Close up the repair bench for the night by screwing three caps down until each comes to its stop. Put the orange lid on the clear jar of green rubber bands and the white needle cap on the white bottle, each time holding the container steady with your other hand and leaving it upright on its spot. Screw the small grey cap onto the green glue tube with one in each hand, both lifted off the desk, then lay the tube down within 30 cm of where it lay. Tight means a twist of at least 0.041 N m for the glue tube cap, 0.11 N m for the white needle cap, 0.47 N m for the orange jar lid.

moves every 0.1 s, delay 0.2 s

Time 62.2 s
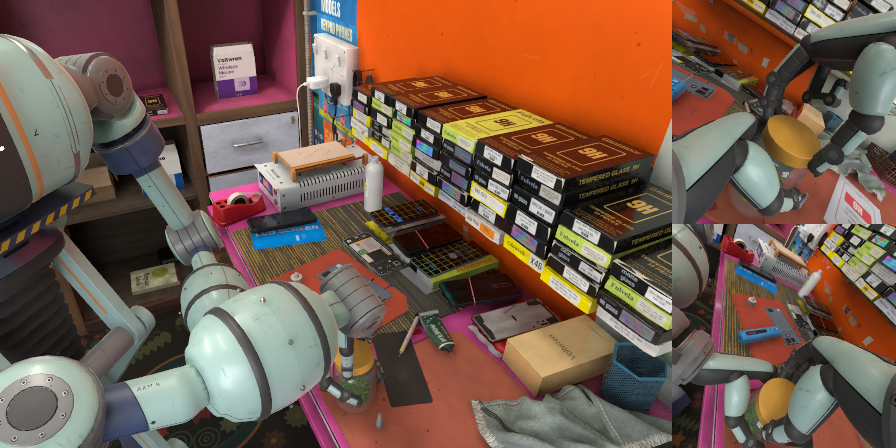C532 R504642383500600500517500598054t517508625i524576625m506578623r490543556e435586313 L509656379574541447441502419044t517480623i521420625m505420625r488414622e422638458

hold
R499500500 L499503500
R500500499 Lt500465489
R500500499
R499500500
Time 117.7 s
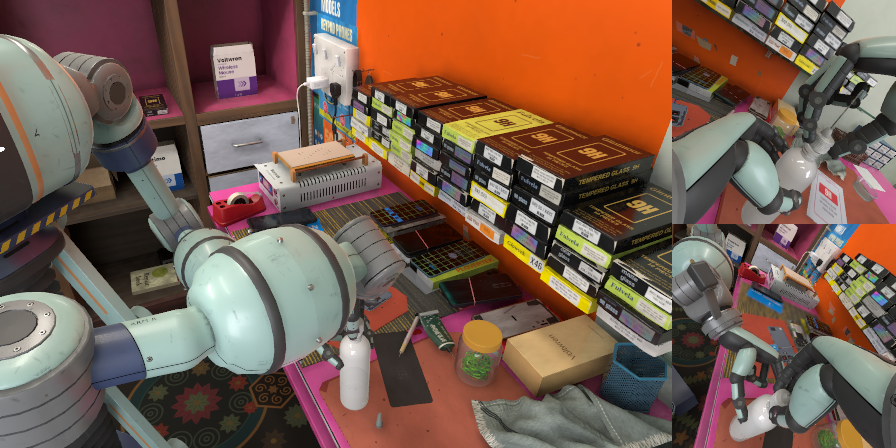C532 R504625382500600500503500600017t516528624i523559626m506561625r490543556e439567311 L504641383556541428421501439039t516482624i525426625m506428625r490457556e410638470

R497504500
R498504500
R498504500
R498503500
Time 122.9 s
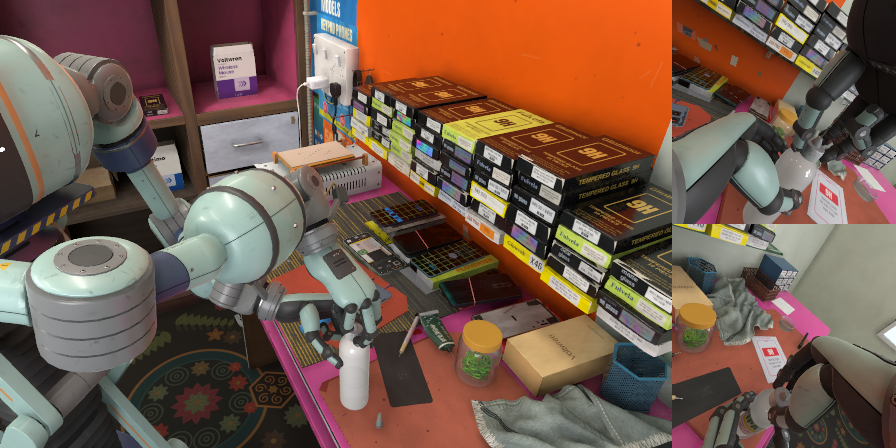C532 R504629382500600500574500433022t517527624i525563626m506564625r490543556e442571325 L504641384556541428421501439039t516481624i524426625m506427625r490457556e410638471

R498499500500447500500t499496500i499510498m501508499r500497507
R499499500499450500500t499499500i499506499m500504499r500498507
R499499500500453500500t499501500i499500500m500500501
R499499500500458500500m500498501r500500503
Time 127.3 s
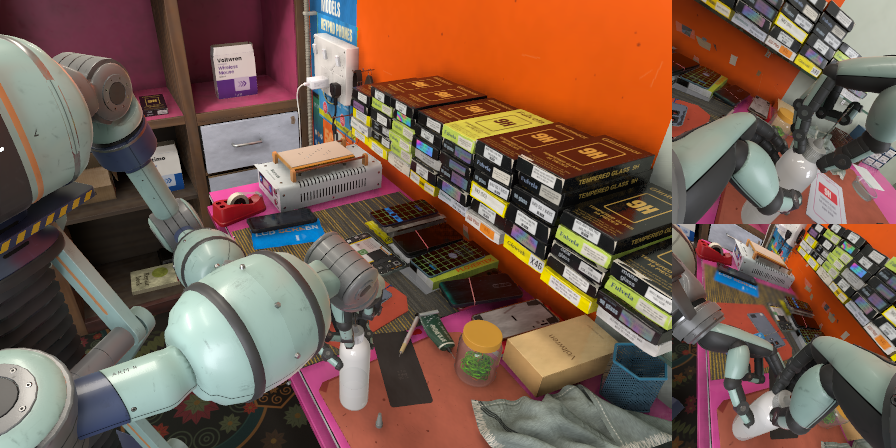C532 R504629382500600501542499591016t514527624i523556625m506561626r490541557e435575303 L504641383556541427420501439039t516482624i524426625m506428625r490457556e410638470

R498498501501536500500t503522493i498489496m499484493r500501499e496525506
R499498500500537500500
R499498501500540500500
R498497501500543500500
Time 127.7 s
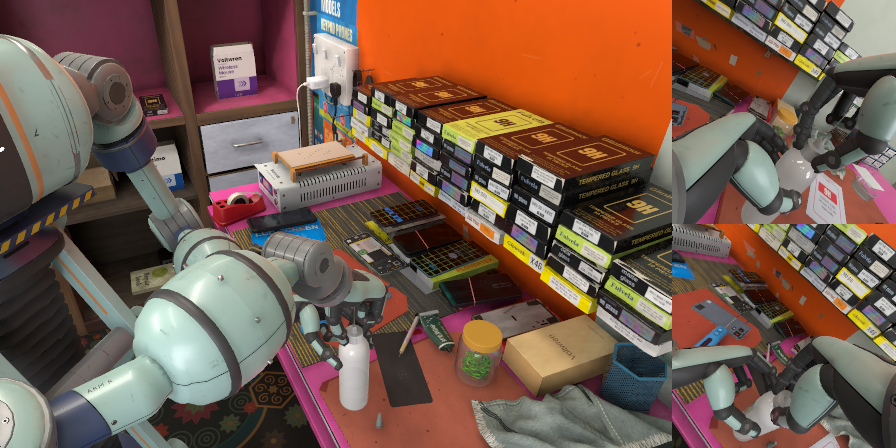C532 R504629382500600501581499559015t513528624i524555625m507561626r490542556e433582302 L504641383555540427420501440039t515482624i524427625m506428625r490457556e410638471

R498497501500547500500 L500501501
R498497501500552500500e511506539 L500501501
R498497502500549500500t505522493m497483492e512500541
R498497502500540500500e513488535
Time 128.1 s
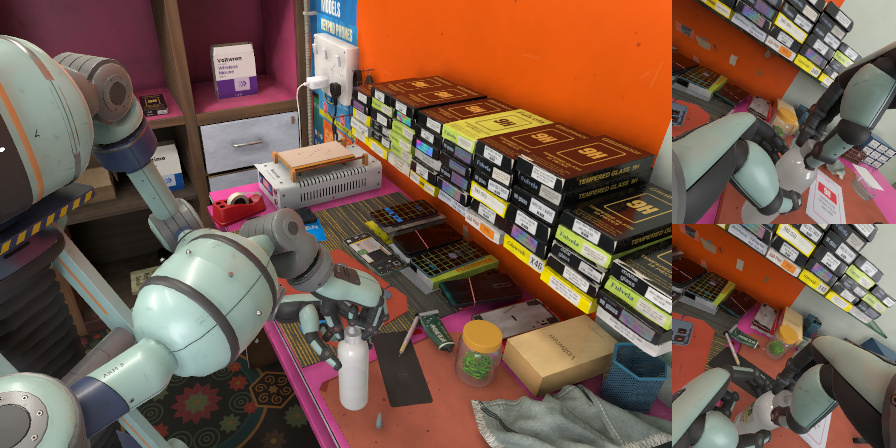C532 R504629381500600501600500499015t513528624i524555625m508562626r490543556e436585313 L504641383555541427420501440039t514482624i524427625m506428625r490457556e410638471

R498497501500532500500e512481529 L500501501
R497497500500528500500e510482527
R497497500500520501500
Rt506522493i498492497 Lt504474494
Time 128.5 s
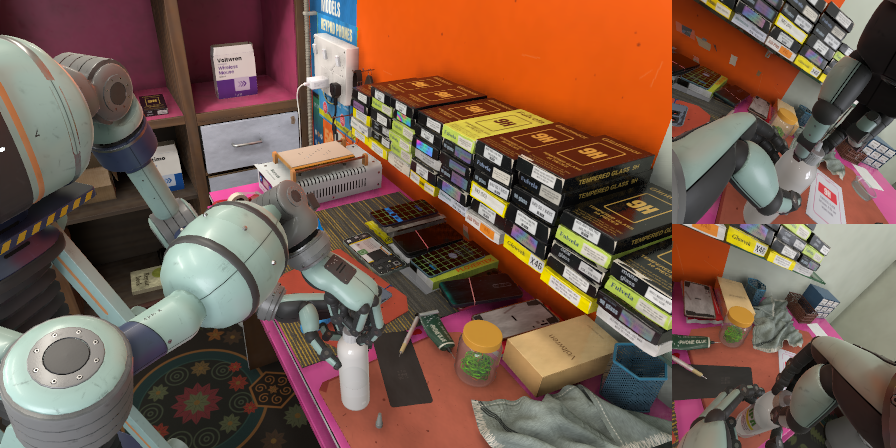C532 R504629382501600501584500447015t513528624i524554625m505561626r490543556e440580324 L504641383555540427420501440039t513482624i524427625m506428626r490457556e410638471

hold
R497497501
L500501500
R497497501500504500500 Lt506474494
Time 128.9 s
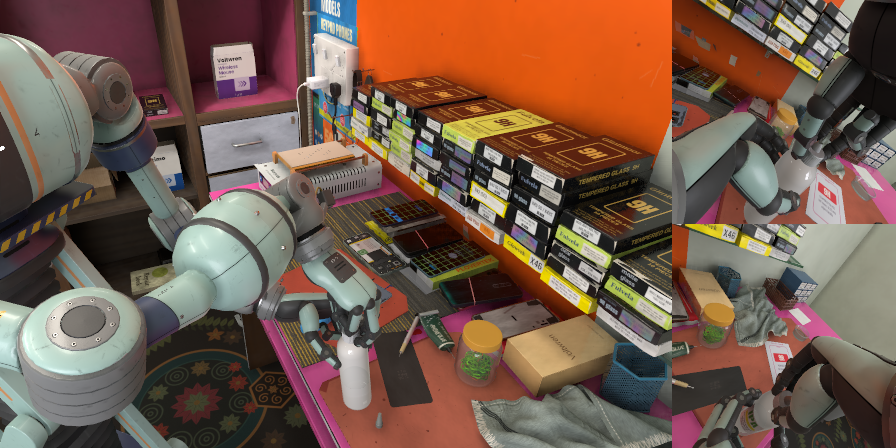C532 R504629381501600501577500436015t513528624i524554625m505561626r490543556e440579327 L504641383555540427420501440039t513482624i524427625m506427626r490457556e410638471

R498497502500509500500
R498497502500511501500e503496515 L500501501
R497497501500511501500
R497497501500507501500t508523493m500483492e502495510
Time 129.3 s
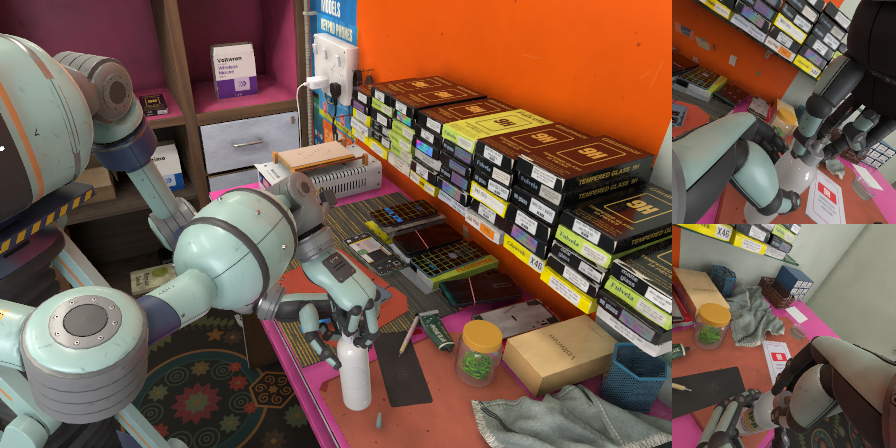C532 R505629382501600501572500431015t513528624i524554625m505561626r490543556e441579329 L504641383555541427420501440039t514482624i524427625m506428626r490457556e410638471

hold
hold
R496498501500501501500
hold
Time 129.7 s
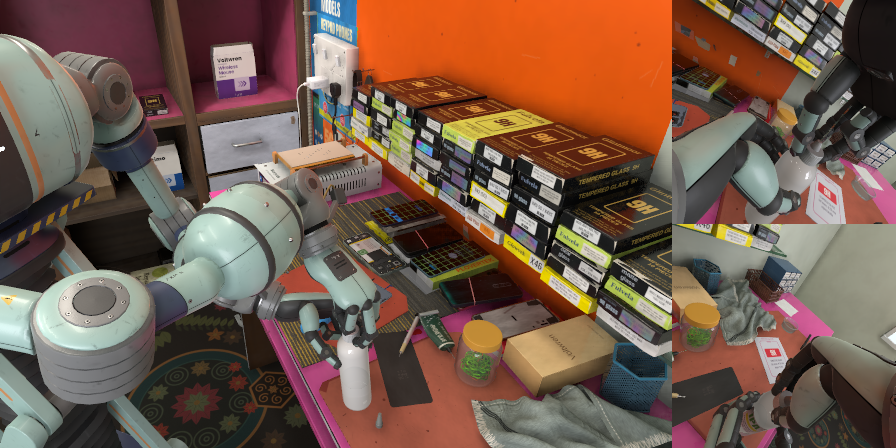C532 R504629382501600501567500425015t513528624i524554625m505561626r490543556e441577331 L504641383555541427420501440039t514482624i524427625m506428626r490457556e410638471

R498499500500500500500 Lt507474494
hold
hold
hold
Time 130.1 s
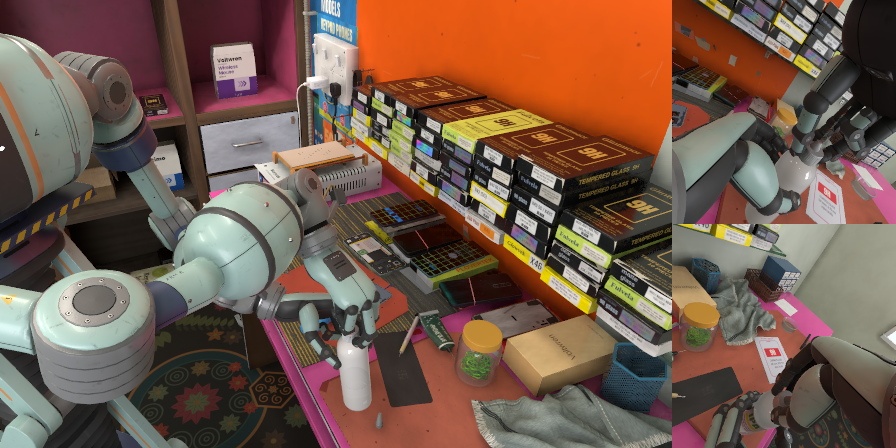C532 R505629381501600500567499426015t513528624i524554625m505561626r490543556e441578331 L504641383555541427420501440039t514482624i524427625m506428626r490457556e410638471

hold
R498499500500500500500t509523492m500482491
hold
hold
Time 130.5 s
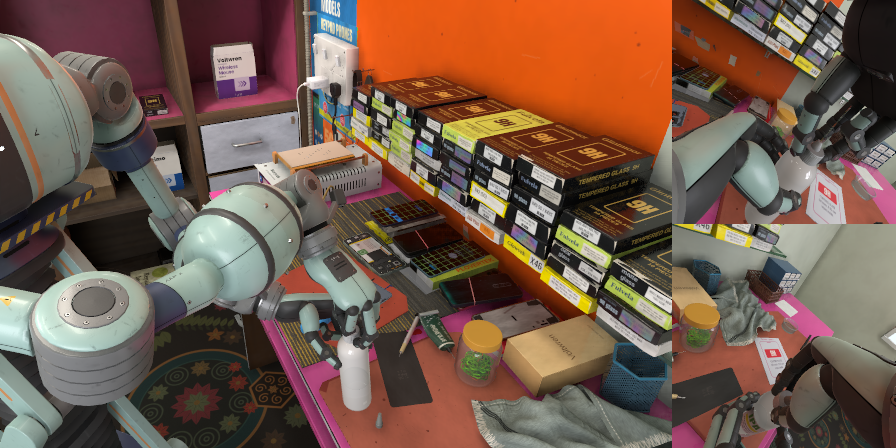C532 R505629381501600501567499426015t513528624i524554625m505561626r490543556e441578331 L504641383555541427420501440039t514482624i524427625m506428626r490457556e410638471

hold
Rt505514496i498495498m499489495
Rt501502500i500499500m500498500
Rt500499500i500501500m500501500
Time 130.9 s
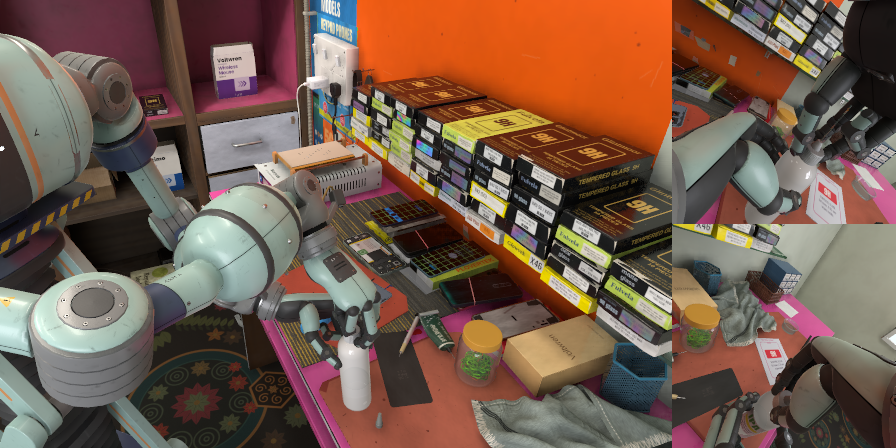C532 R505629381502600500567499426015t514527624i524554625m506561626r490543556e441578330 L504641383555541427420501440039t515482624i524427625m506428626r490457556e410638471

hold
Rt501500500i500501500 Lt507473493
Rt501499500m500500499
Rt501496499i500504499m500503499
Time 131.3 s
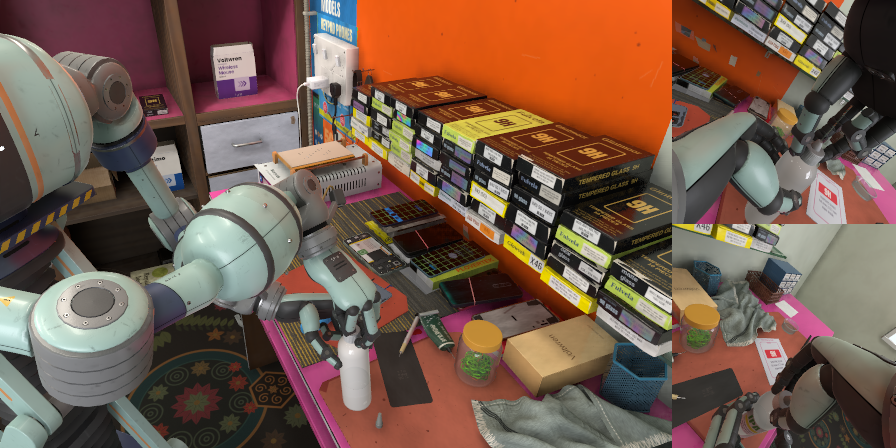C532 R505629381502600501567499426019t513525624i525556625m506563626r490543556e441578330 L504641383556541427420501440039t515482624i524427625m506428626r490457556e410638471

Rt501494500i501512500m500508499r500499504
Ri499517499m500510499r500498506
Rt501498501i499517499m500506500r500497507
Rt500501500i498507499m500501500r500499506 Lt502475493m499511496
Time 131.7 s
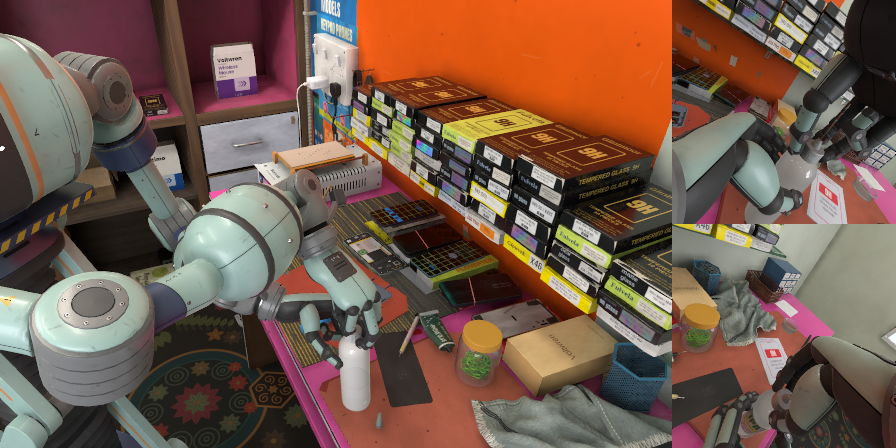C532 R505629381501600501567499426030t514521624i525563625m506568625r490542558e441578331 L504641384556541428421501439039t518482624i524426625m506428626r490457556e410638471

Rt500502500i499500500r500500504
Rt500502500i500496501 Lt500475494
hold
R498495500r500500501
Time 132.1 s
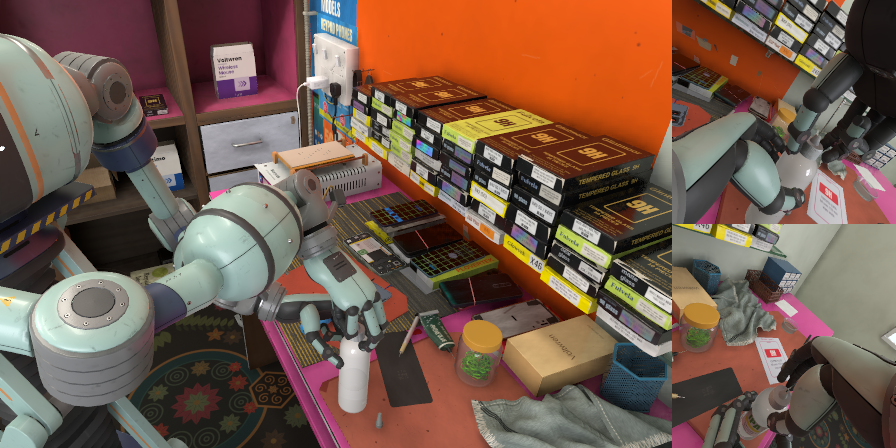C532 R505629381501600501567500426036t515521624i524573625m506571625r490540565e441578330 L504641383556541428421501439039t519481624i524426625m505428625r490457556e410638470

R498486501500501501500
R497474502e505479503 Lt499475494m500510497
R497461502500501501500e507464502
R499452500500500500500e506456499
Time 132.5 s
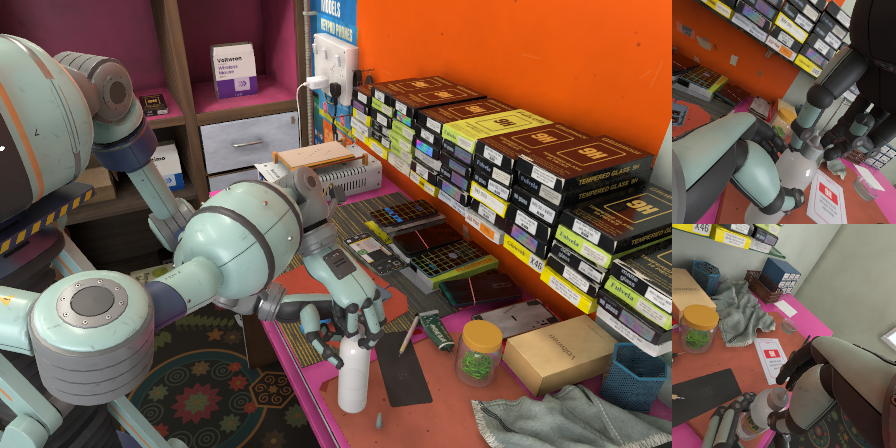C532 R504626381500600501566500425034t515522625i524571625m506571625r490540566e442574331 L504641383556541428421500439039t519482624i524426625m505429625r490457556e410638470

R500450499500498500500e503456497
R502457496499494499500e501464494 Le507500495
R505473492498488498500e499478488 Lt499475494
R507489490497483497500 L499497502
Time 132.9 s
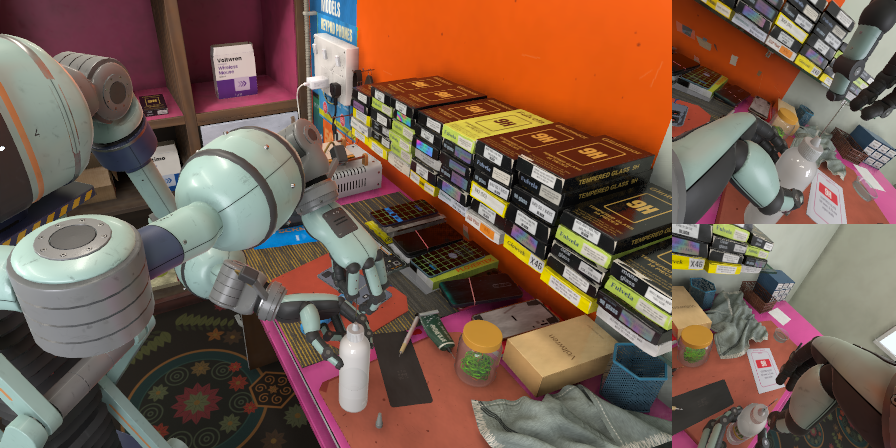C532 R505607381501600500568500426034t515522625i524571625m506571625r490540566e444555328 L504641383556541428421500439039t517482624i524426625m505428625r490457556e410638470

R508495488497482497500 L499488505
R508495488498482497500e496506477 L499481514500499500500
R508495488498481497500e495507476 L498477528500495500500
R507496489497481496500 L497478540500492500500e500492517
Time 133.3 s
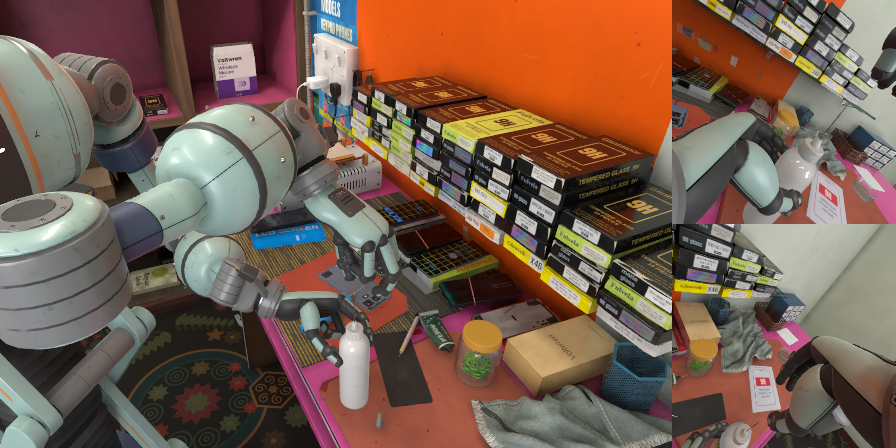C532 R509601377505600497583494444034t515522625i524571625m506571625r490540566e442552319 L504638385556541428421500439039t515482624i524426625m505428625r490457556e410638473

R507498490497481496500 L496480547500490500500e496491520
R506502492498481497500 L496482551500488500500e493490519
R504513493499482499500 L496489552500486500500e490494515
R503519495500482500500 L496492552500485499500e488496512
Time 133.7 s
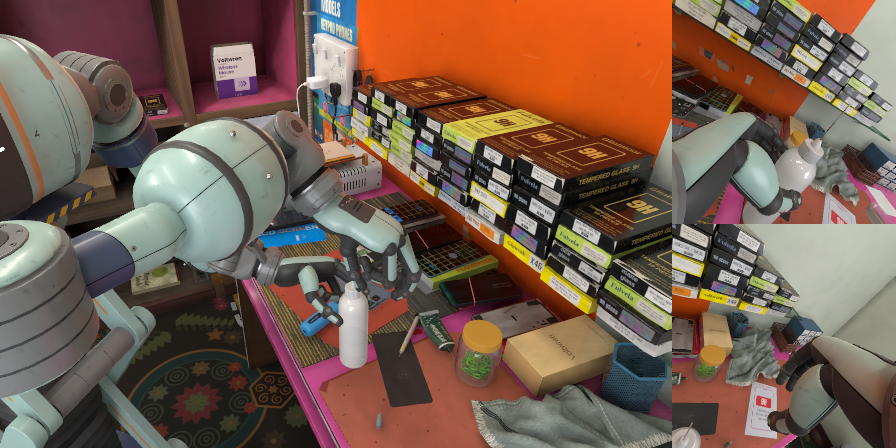C532 R513600372512599496594488469034t515522625i524571625m506571625r490540566e439552309 L503629402564541435428500430039t515482624i524426625m505428625r490457556e406634482

R502525498500481501500 L496496553500484499500e487497509
R500528500500481501500 L495498554500483500500e487498507
R500529500500481501500 L495498554500483500500e488497505
R500529499500481502500 L495498553500483500500e490498503
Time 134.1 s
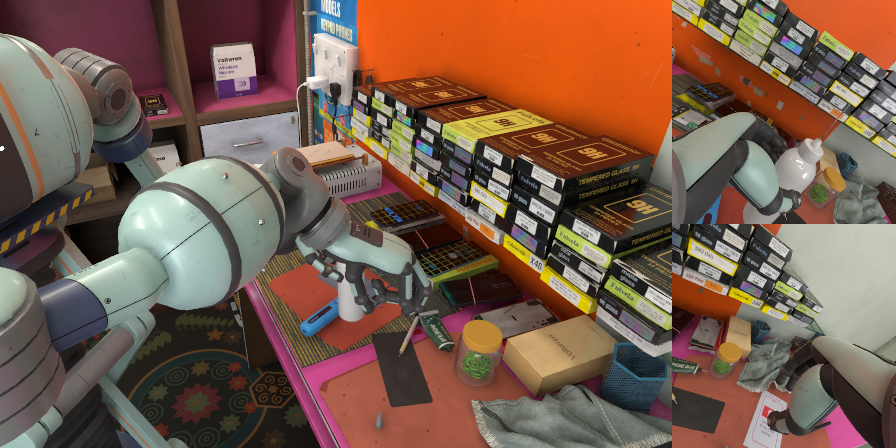C532 R515609370512599499599488496034t515522625i524571625m506571625r490540566e437558302 L502627425576541450445500416039t515482624i524426625m505428625r490457556e397631489

R500529499500481502500 L495499553500483500500e492499501
R500530499500481501500 L495499553500482500500e494500500
R500530500500481501500 L495499553500482499500e497500499
R500529500500481501500 L496499553500483499500e499500499
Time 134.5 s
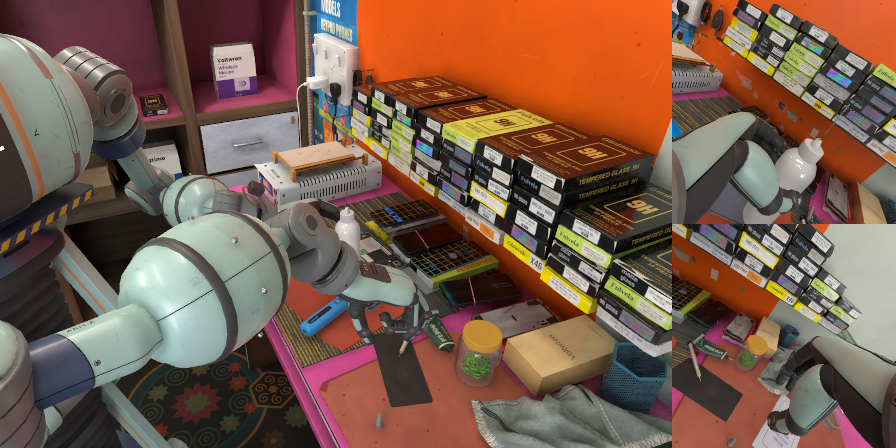C532 R516622370510600502597490524034t515522625i524571625m506571625r490540566e435564298 L501626448586541469466500406039t515482624i524426625m505428625r490457556e389628493

R499530500499481502500e501520508 L496500553500483500500e501501498
R499531500499482502500 L496501553500483500500e503502497
R498533501498483503500 L496502553500483500500e505503496
R498531501497485504500 L497503553500483500500e508504496
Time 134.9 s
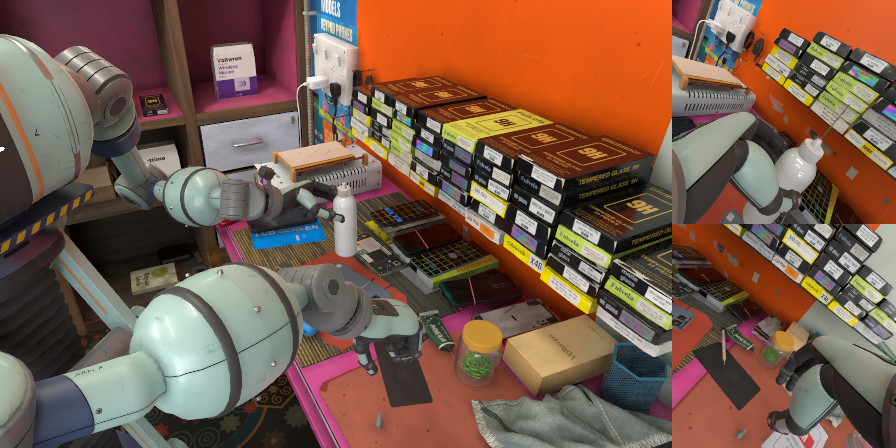C532 R516635370507600504586492550034t515522625i524571625m506571625r490540566e434571299 L500626471591541491491500400039t515482624i524426625m505428625r490457556e384626495

R498526502497487504500 L497504553500482500500e511505495
R497521501498489503500 L497506552500483500500e513505495
R497516501498492502500 L497506552500483500500e516505496
R497509500498495501500 L497506552501483500500e519505497
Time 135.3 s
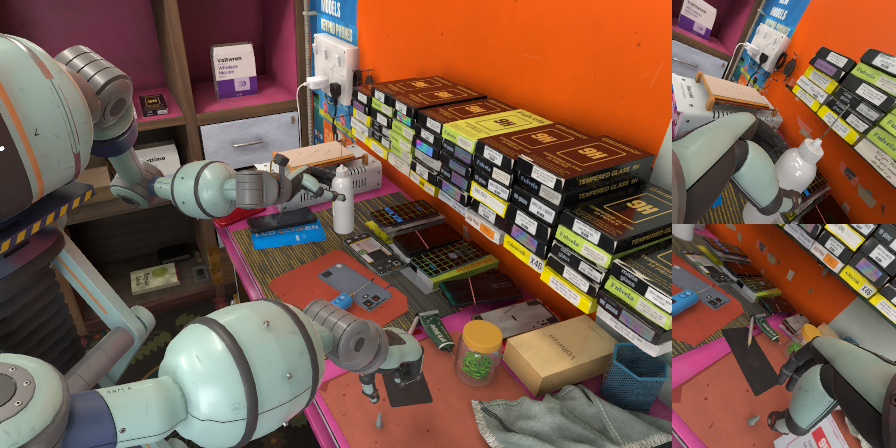C532 R516648370500600502574499567034t515522625i524571625m506571625r490540566e435577305 L499628494590541514515500401039t515482624i524426625m505428625r490457556e383626494

R497503501 L498505552501483500500e522505497
L499506550500484500500e524505497
L501509544500486500500e526505497
L503512537500488500500e527504497
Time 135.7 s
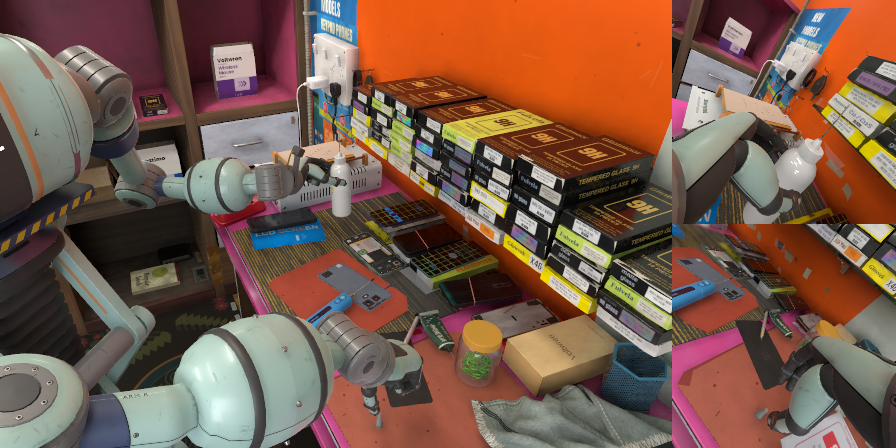C532 R516652370499600500570501571034t515522625i524571625m506571625r490540566e436579307 L498631517584541535538500408039t515482624i524426625m505428625r490457556e387627494

L505513529500490500500e527504497
L506512522500493500500
L505511516500495500500
L503507511500497500500
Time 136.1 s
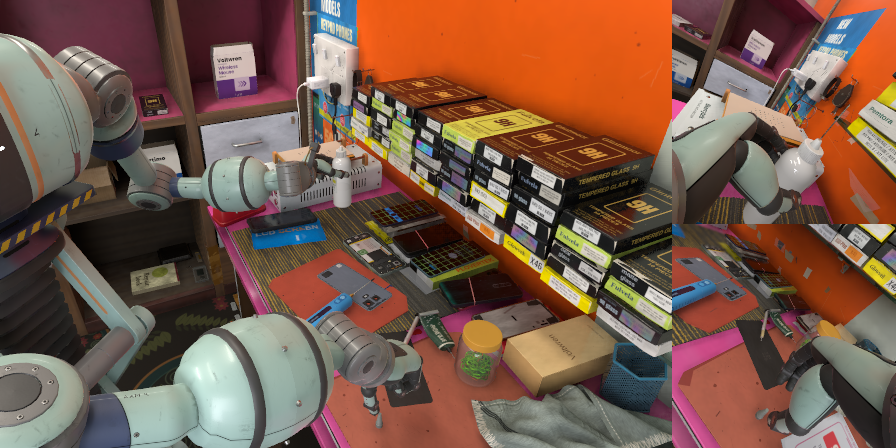C532 R516652370499600500570501571034t515522625i524571625m506571625r490540566e436579307 L500636532577541548553500415039t515482624i524426625m505428625r490457556e394628494

hold
hold
hold
hold
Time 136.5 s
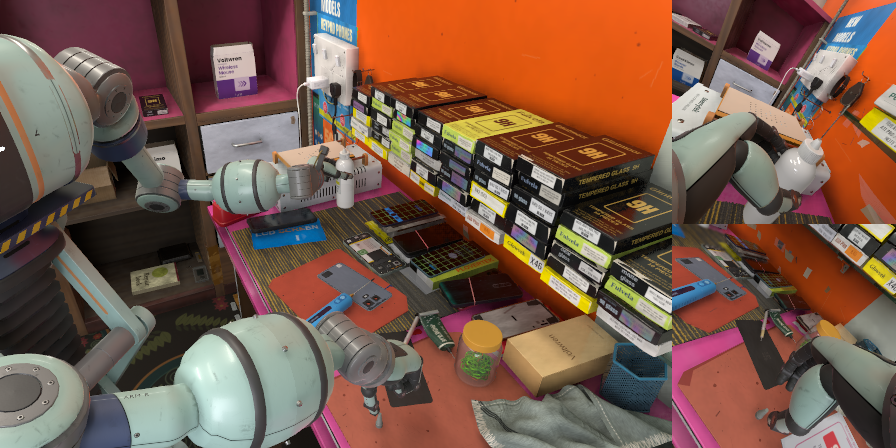C532 R516652370499600500570501571034t515522625i524571625m506571625r490540566e436579307 L501639536576541551556500417039t515482624i524426625m505428625r490457556e396628493

L503500502
L508501504499499500500
L511501505499499501500
L511502505
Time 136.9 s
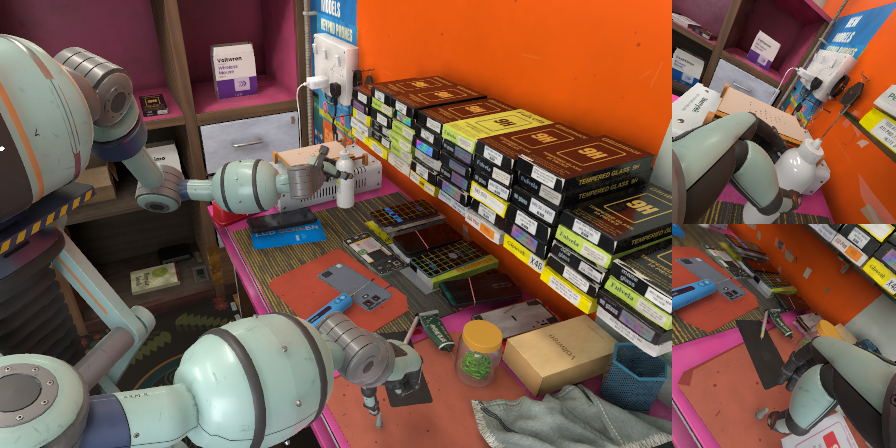C532 R516652370499600500570501571034t515522625i524571625m506571625r490540566e436579307 L502639536576541551556500417039t515482624i524426625m505428625r490457556e398628493

L509502504499500501500
L507502503
L505502501e516498500
L503503501e514498500
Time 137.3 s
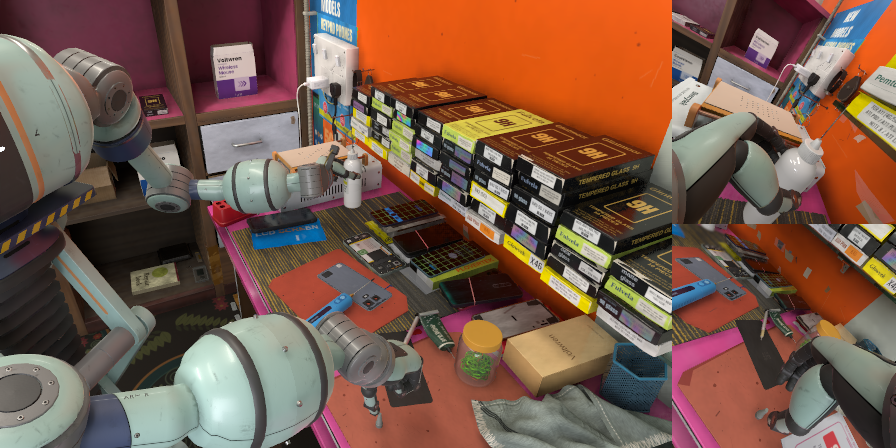C532 R516652370499600500570501571034t515522625i524571625m506571625r490540566e436579307 L507640538574543551557500418039t515482624i524426625m505428625r490457556e403628493

Le512500498
hold
hold
hold
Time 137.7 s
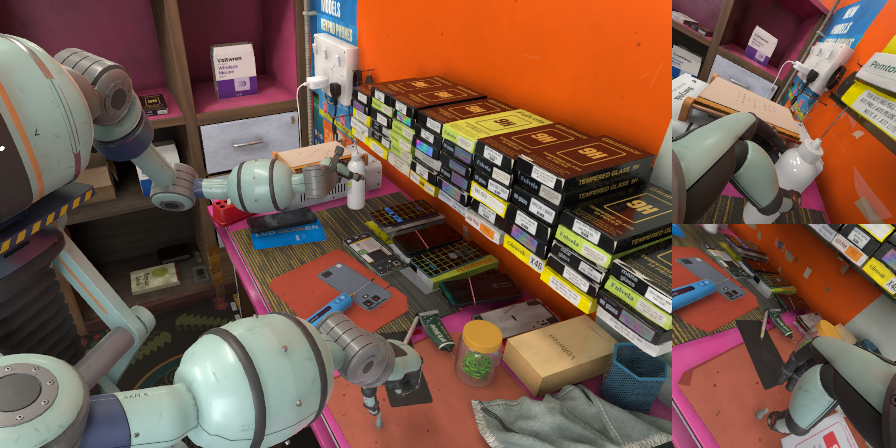C532 R516652370499600500570501571034t515522625i524571625m506571625r490540566e436579307 L509641538574543551557500418039t515482624i524426625m505428625r490457556e404628493

L499500500
L499501499
L500501499
L500502499
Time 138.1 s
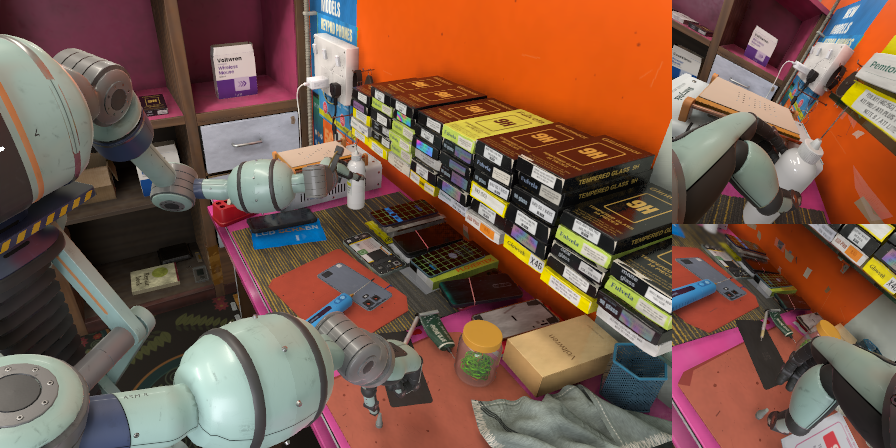C532 R516652370499600500570501571034t515522625i524571625m506571625r490540566e436579307 L509641538574543551557500418039t515482624i524426625m505428625r490457556e404628493

hold
hold
hold
hold
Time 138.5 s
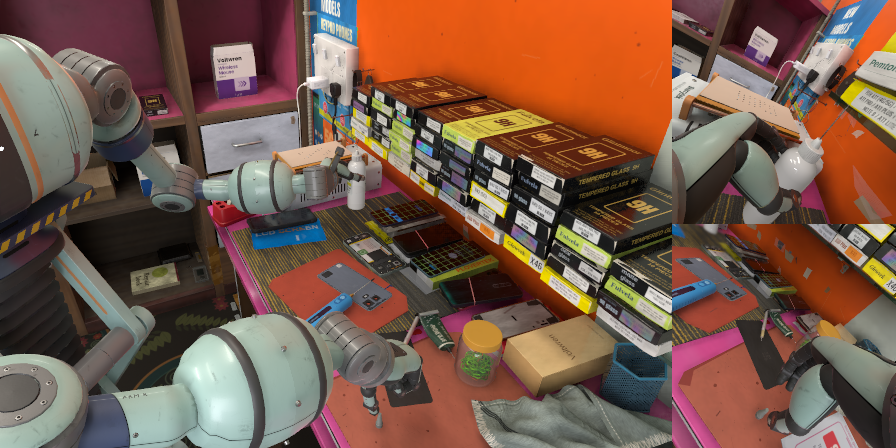C532 R516652370499600500570501571034t515522625i524571625m506571625r490540566e436579307 L509641538574543551557500418039t515481624i524426625m506427625r490457556e404628493

hold
hold
L500501499
L501500499
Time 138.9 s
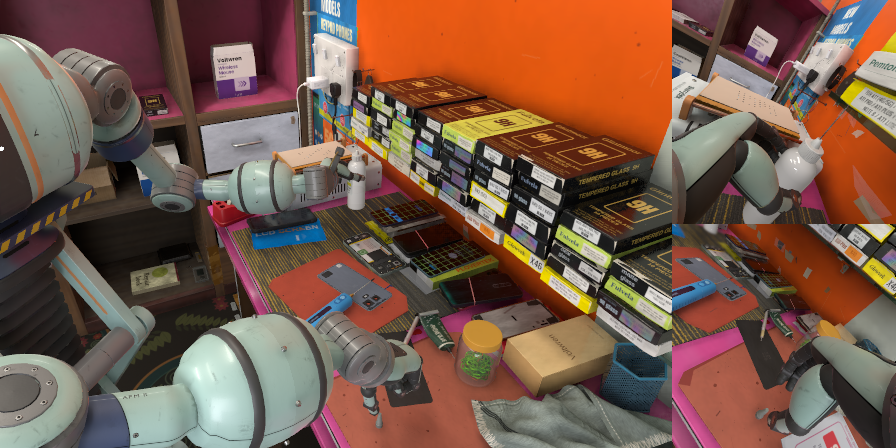C532 R516652370499600500570501571034t515522625i524571625m506571625r490540566e436579307 L509641538574543551557500418039t515481624i524426625m506427625r490457556e404628493

L501500499
L502500499
L501501499
L500501499500501500500
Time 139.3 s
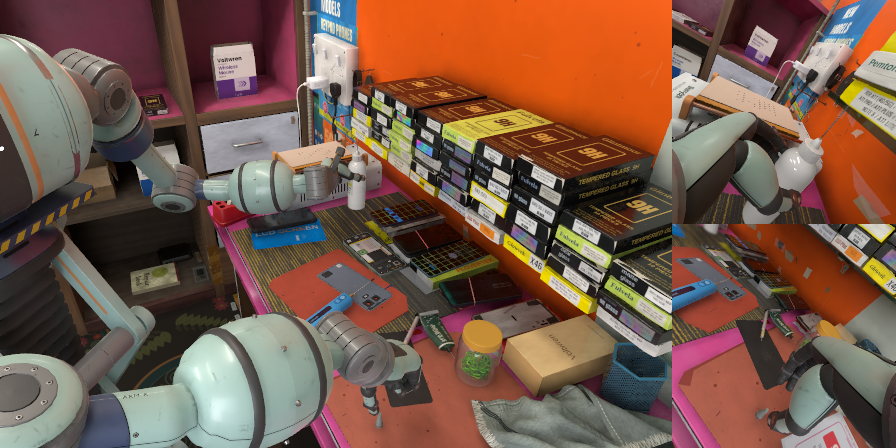C532 R516652370499600500570501571034t515522625i524571625m506571625r490540566e436579307 L509641538574543551557500418039t515481624i524426625m506427625r490457556e405628493

hold
L500501500
hold
hold
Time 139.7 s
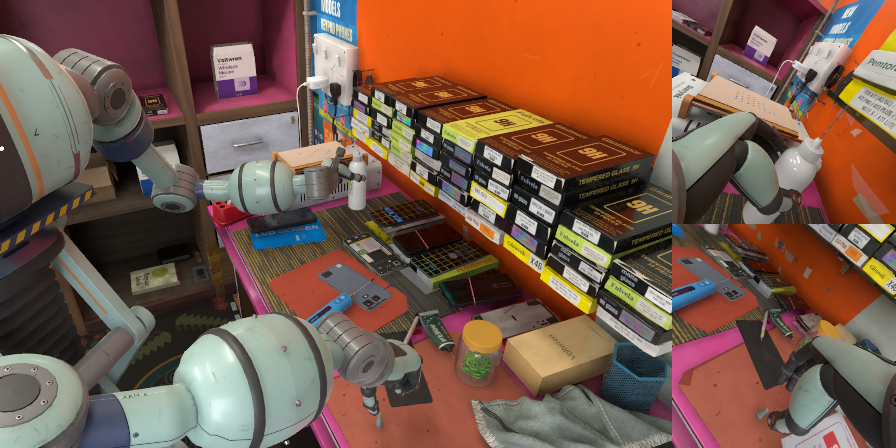C532 R516652370499600500570501571034t515522625i524571625m506571625r490540566e436579307 L510641537575543551556500417039t515481624i524426625m506427625r490457556e405628493

L499499500
hold
hold
hold
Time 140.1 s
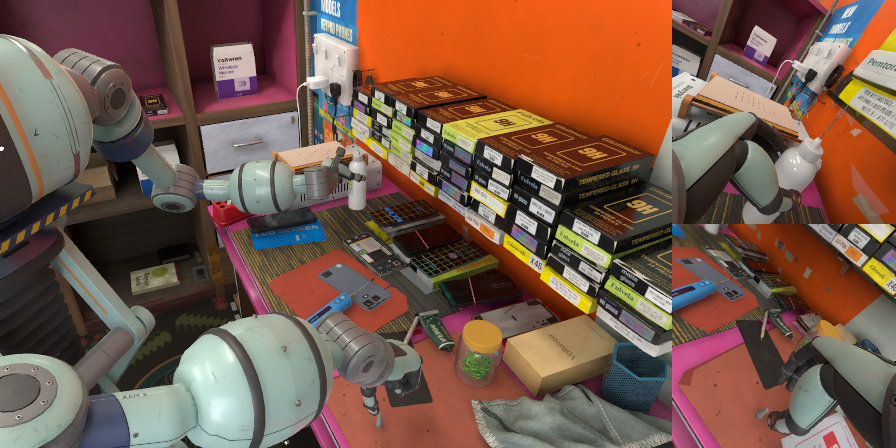C532 R516652370499600500570501571034t515522625i524571625m506571625r490540566e436579307 L510641537575543551556500417039t515481624i524426625m506427625r490457556e405628493

L499498500
hold
Lt503476494m500512496
R497498500
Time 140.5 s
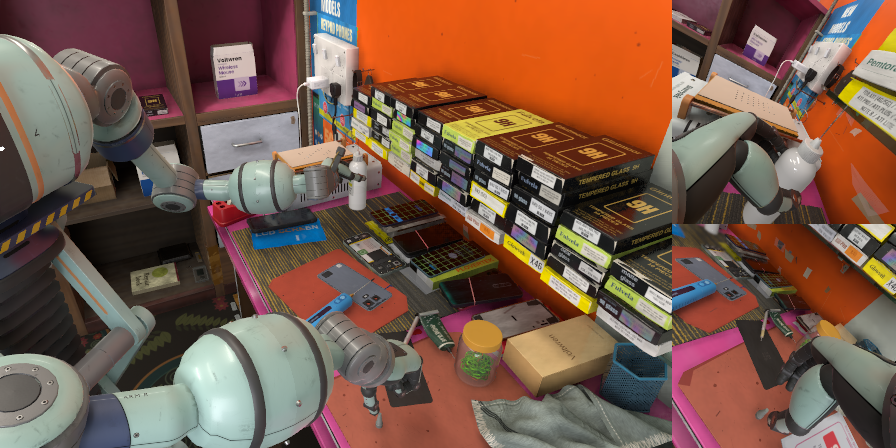C532 R516652370499600500570501571034t515522625i524571625m506571625r490540566e436579307 L510641537575543551556500417039t515481624i524426625m505427625r490457556e405628493

L498499500t502483497i499510499m500509498
Lt500495500i500503500m500502500
Lt499500500i500499500m500499500
Lt499500500
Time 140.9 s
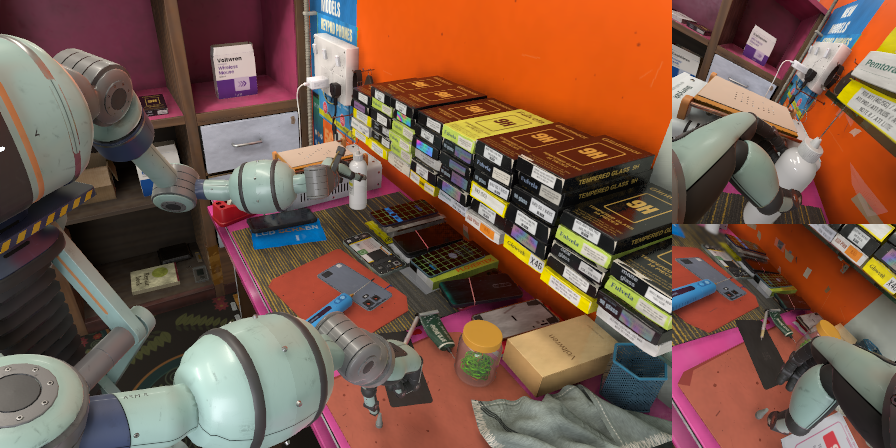C532 R516652370499600500570501571034t515522625i524571625m506571625r490540566e436579307 L510641537575543551556500417040t516482624i524426626m506427625r490457556e405628493

Lt499500500i500499500m500499500
Li500499500m500499500
Lt500502500i500497500m500497500
Lt500506499i500493499m500492499r500501503
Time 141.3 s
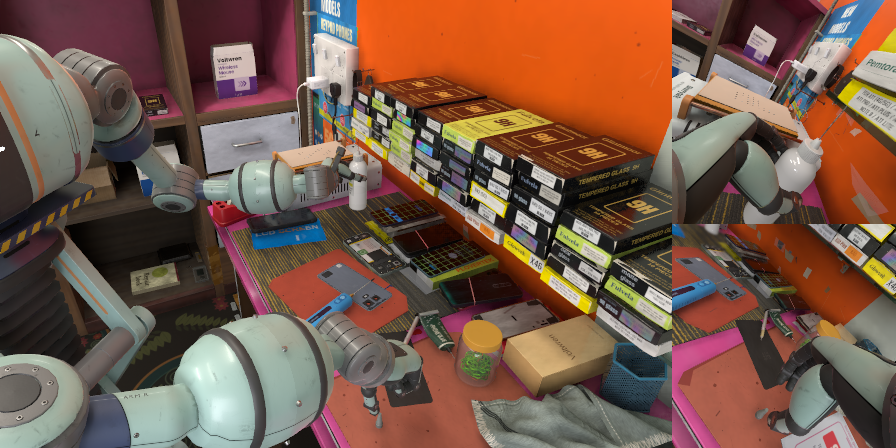C532 R516652370499600500570501571034t515522625i524571625m506571625r490540566e436579307 L510641537575543551556500417044t515484625i524424626m506425626r490457556e405628493

Lt500508499i500491499m500491499r500502506
Lt500506500i500494500r500503507
Li500498500m501497500r500502506
Lt501500500r500501504
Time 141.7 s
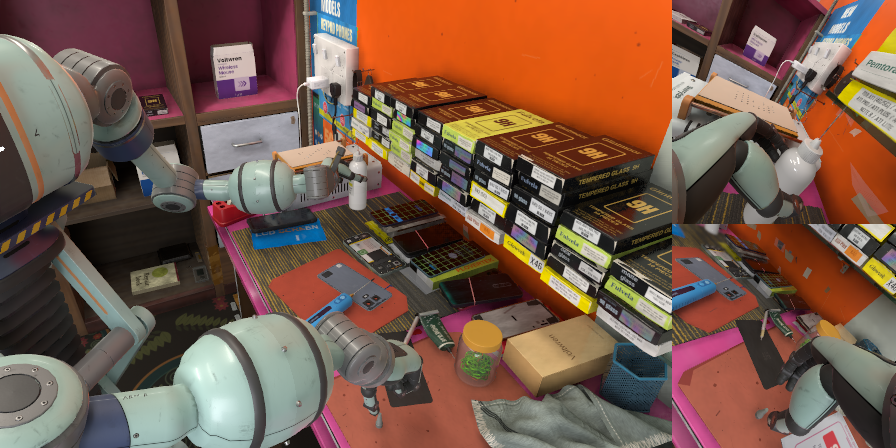C532 R516652370499600500570501571034t515522625i524571625m506571625r490540566e436579307 L510641537575543551556500417058t514490624i524416625m506417625r490458560e405628493

Lr500500503
hold
hold
hold
